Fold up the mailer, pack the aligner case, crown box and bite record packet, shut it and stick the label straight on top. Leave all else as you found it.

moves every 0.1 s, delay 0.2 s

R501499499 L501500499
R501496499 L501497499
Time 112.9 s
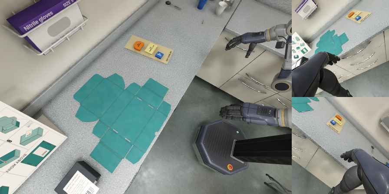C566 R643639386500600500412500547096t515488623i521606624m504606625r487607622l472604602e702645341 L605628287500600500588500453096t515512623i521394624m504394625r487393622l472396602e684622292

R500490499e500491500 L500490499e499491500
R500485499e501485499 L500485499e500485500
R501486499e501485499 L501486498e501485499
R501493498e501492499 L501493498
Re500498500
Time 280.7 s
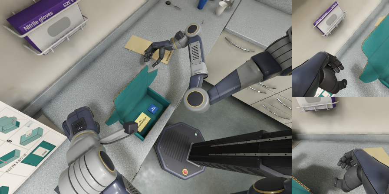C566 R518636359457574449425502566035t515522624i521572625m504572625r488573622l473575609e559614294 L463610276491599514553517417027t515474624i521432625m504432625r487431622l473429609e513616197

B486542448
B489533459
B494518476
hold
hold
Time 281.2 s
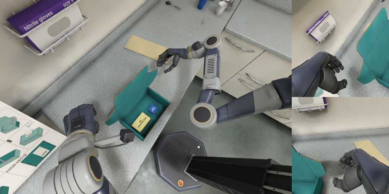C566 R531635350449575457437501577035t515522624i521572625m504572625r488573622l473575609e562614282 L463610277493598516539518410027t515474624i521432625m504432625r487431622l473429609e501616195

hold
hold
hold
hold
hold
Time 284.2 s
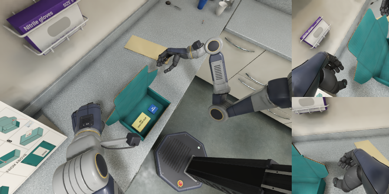C566 R529631348449575457437501577035t515522624i521572625m504572625r488573622l473575609e599643297 L469614277487598516522519404027t515474624i521432625m504432625r487431622l473429609e505619192

L518511493498516508500
L519511493498516508500
L520513492498517509500
L522519494498517509500
L523523495498516508500
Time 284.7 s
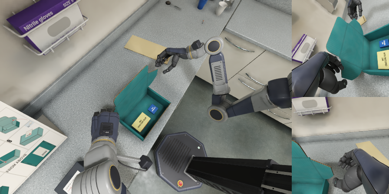C566 R528629346449575457436501577035t515522624i521572625m504572625r488573622l473575609e599642297 L478620273475595518488515402027t515474624i521432625m504432625r487431622l473429609e512625188

L524526496498516508500e522515493
L525528497499517509500e525515494
L526532499499517509500e530517497
L526537500498516509500e534518500
L525539501498515508500e536517502
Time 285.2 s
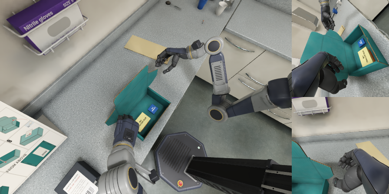C566 R528629346449575457436501577035t515522624i521572625m504572625r488573622l473575609e599642297 L491635272466591524456508410027t515474624i521432625m504432625r487431622l473429609e526634185

L522538501498513507500e536516504
L514534500499508504500
L505529500t500497500i500503500m500503500r500504499l500504500
L501522499t501490498i499505499m500503499
L500515498t500498500i500503500m500503500r500504500l500503500
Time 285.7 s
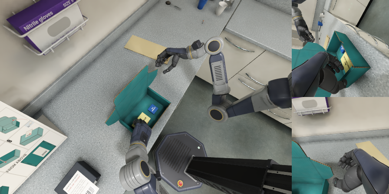C566 R528629346449575457436501577035t515522624i521572625m504572625r488573622l473575609e599642297 L499655273462588529440500420026t515474624i521433625m504433625r487432622l472430609e545643189

L500507498t500497500i500504500m500505500r500505500l500505500
L500502498t500504501l500505500
Li500504500m500505500r500505500l500505500
Li500505500m500505500r500504500l500504500
Lt501494499i500502499m500501499r500505500l500504500
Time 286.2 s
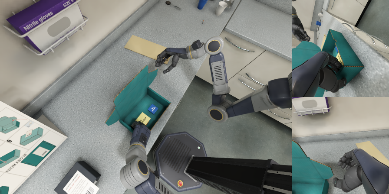C566 R528629346449575457436501577035t515522624i521572625m504572625r488573622l473575609e599642297 L499659273462588529440500420017t515471624i521439625m504439625r487439621l472438609e549644190

Lt502479494i499509497m500504498r500504500l500504500
L501499499t500495500i500504500m500505500r500505500l500505500
Lt499504501i500499501m500503501r500503500l500505500
Lt500493498i500503499m500500499r501503499l500501500
L500500499t503472488i499511495m501503497l500499500
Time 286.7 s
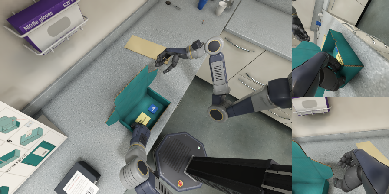C566 R528629346449575457436501577035t515522624i521572625m504572625r488573622l473575609e599642297 L499659272462588529440500420008t515467624i521443625m504444625r487444622l472444609e549644190

Lt506459478i499519490m501508494r501504498
Li499519490m501510495r501508496
Lt505463479i499522489m500513495l500501500
Li500523488
hold
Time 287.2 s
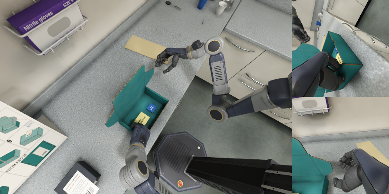C566 R528629346449575457436501577035t515522624i521572625m504572625r488573622l473575609e599642297 L498659272462588529440500420003t516462622i521443624m504443624r488444621l472443609e548643190

Li497523489l500501500
hold
hold
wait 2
R500500498 L501500498
hold
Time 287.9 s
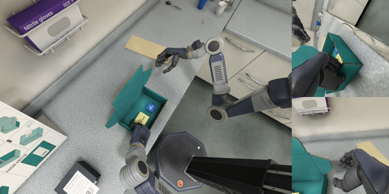C566 R528629346449575457436501577035t515522624i521572625m504572625r488573622l473575609e599642297 L499659272462588529440500420003t517462623i522444625m503445625r488445621l472445609e548643190

hold
hold
R492499504500496500500 L501500500t501480492i498512495m501506497r500503499
R483499508500492500500 L502500501t500499500i500501500m500501500r500500501
R482499508500492500500 Lt500501500i500498500m500498500r500498500l500498500
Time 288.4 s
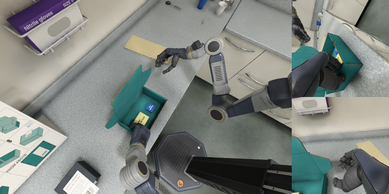C566 R525629347451575455433501574035t515522624i521572625m504572625r488573622l473575609e597642298 L499659272462588528440500420004t517463623i522444625m503445625r488445621l472445609e549644190

R487500505500494500500 L502500501t500502500i501497500m500497500r500497500l500497500
R494500502500496500500 Lt500502499i501496500m500496500r500496499l500495500
L502500501t500507500i500492500m500491500r500490500l500488500
Lt499510500i499492500m500490500r500490500
L502498499t499509501r500491501l500491500
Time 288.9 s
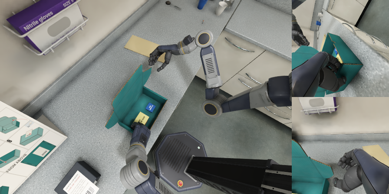C566 R520630349455575451427502569035t515522624i521572625m504572625r488573622l473575609e591638302 L499659273462588528440500420013t517467623i523439625m503440625r488440621l472439609e549644190

L501491499t499504501i499497501l500495500
L501483500r500498500
L501475500500499500500i500499500
L501473499500497500500
L502489500500494500500m501500501
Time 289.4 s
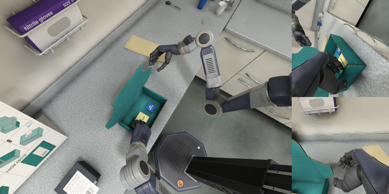C566 R520629349455575451427502569035t515522624i521572625m504572625r488573622l473575609e591639302 L499653273462588528441500420028t515475624i521432626m503432625r488432622l472429609e543642188

L502508500500492500500
L502520500500494500500e528508509
L501525500t500496500i500503500m500504500r500504500l500504500
L500519499t500495500i500504500m500506499r500505500l500505500
L500509498l500505500
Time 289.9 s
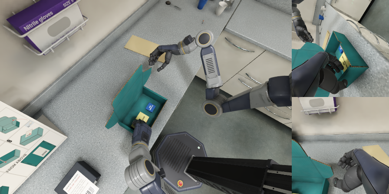C566 R520629349455575451427502569035t515522624i521572625m504572625r488573622l473575609e591638302 L499658273460588524448500414025t515473624i521433625m504434626r488433621l472431609e552644192

L500503498t499496500i500504500m500505500r500505500l500505500
L501501498t499496500i500504500m500504500r500505500l500505500
L501500498i500504500m500504500r500505500l500505500
Lt500496500i500504500m500505500r500505500l500505500
R501499500 Lt500496500i500504500
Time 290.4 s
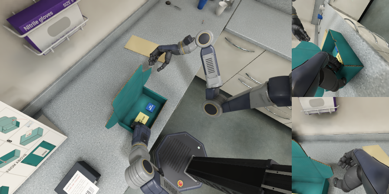C566 R520629349455575451427502569035t515522624i521572625m504572625r488573622l473575609e591638302 L499659272460588524448500414013t515468624i521439625m504440625r488440621l472438609e555645194

Lt500496500i500504500m500505500r500505500l500506500
Lt500501500i500505500m500499500r500505500l500506500
Li500505500r500500499
Lt500498499i500502500m500501499r500501499
Lt502479493i499507497m500507498r500503499
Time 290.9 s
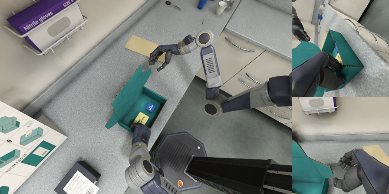C566 R520629349455575451427502569035t515522624i521572625m504572625r488573622l473575609e591638302 L499659272460588524448500414009t515467625i521444626m504442626r487445622l472446609e555645194

Lt505463483i498515492m500511495r501504499
Lt507455474i498523488m501513494r501506498
Lm501513493r501508497
Li500524488m501514493l500501500
hold
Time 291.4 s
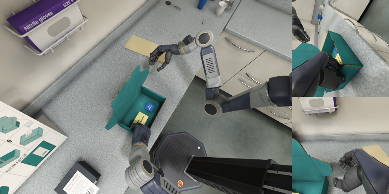C566 R520629349455575451427502569035t515522624i521572625m504572625r488573622l473575609e591638302 L499659272460588524448500414003t515462624i521444625m505444625r487445622l472447609e554645194

Lt506459475
hold
hold
L498500499500502500500
L495500500500505500500
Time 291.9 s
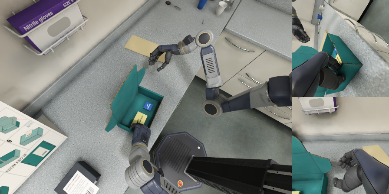C566 R520629349455575451427502569035t515522624i521572625m504572625r488573622l473575609e591638302 L499659272460588524448500415003t516462624i520444625m505445625r487446622l472448609e554645194

L492500501500508500500
L490500502501510500500t504460476i500525487
L491500502501509500500
L494500502500506500500
L498499501500503500500
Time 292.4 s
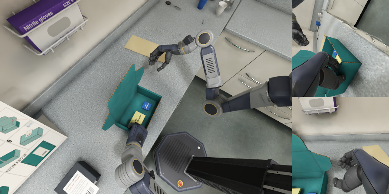C566 R520629349455575451427502569035t515522624i521572625m504572625r488573622l473575609e591638302 L495659273464588530436500423003t517461623i520443626m505445625r487447621l472448609e541641187

hold
Lt502461477i499527486r501505498
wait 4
L502499500
hold
hold
hold
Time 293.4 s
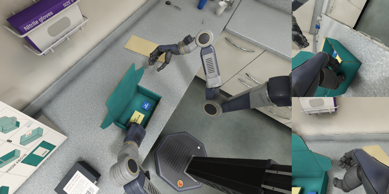C566 R520629349455575451427502569035t515522624i521572625m504572625r488573622l473575609e591638302 L494659274465588531434500425003t517462623i521443626m505445625r488448621l472448609e538640187

R487499504500497501500 Lt501461477r501506497
R474500507500495501500r500499500l500499500
R472505500500496500500t500507499i500497500m500499500
R476509490500498500500t500502500i500498500m500498500r500498500l500498500
R479511481501499500500t501511498i500495499m500497499 Lt500461477
R482512478t500500501i500498500m500498500r500497500l500498500
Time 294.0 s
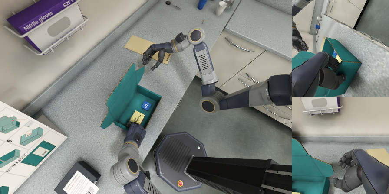C566 R510631349458574448424502564032t515524624i521571625m504572625r488572622l473574609e586636303 L494659274465588531434500425003t517462623i521443626m505445625r488448621l472448609e538640187

R489509484t500502501i500497501m500496501r500495500l500496500
R496504493t499500501i500498501r500495500l500496500
Rt500503500i500496500m500496500r500495500l500495500
Rt500504500i500494500m500494500r500495500l500495500 Lt499461478m500514492
R501499500i500494500r500495500l500495500
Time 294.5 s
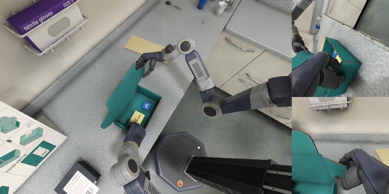C566 R503636342458575449423501564022t515529624i521566626m504566626r488566622l473569609e588637300 L494659274465588531434500425003t517462623i521443626m505445625r488448621l472448609e538640187

Rt500503500i500495500m500495500r500495500l500494500
Rt500504500i500494500m500494500r500495500l500494500
Ri500494500m500495500r500495500l500494500
Rt500504500i500494500m500495500r500495500l500494500
Rt500504500i500494500m500494500r500495500l500494500
